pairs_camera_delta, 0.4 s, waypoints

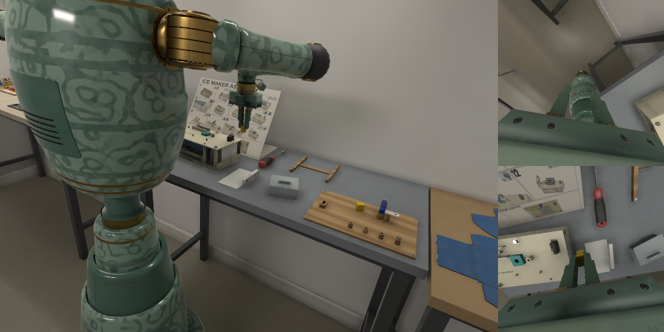R -19 -150 1055, -7 91 41, 87 26 -42, 13. L -569 -239 1156, -7 91 42, 99 2 14, 38. Base. Camera 1332, 7 -91 -42

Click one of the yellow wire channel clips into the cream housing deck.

R: position x=-128 y=-57 z=+87 rotation rx=+0.2 ry=+3.5 rz=+1.7 grip=-13 | L: position x=+0 y=+0 z=+0 rotation rx=+0.0 ry=+0.0 rz=-0.1 | base forward=+0 left=+0 turn_left=+0.0
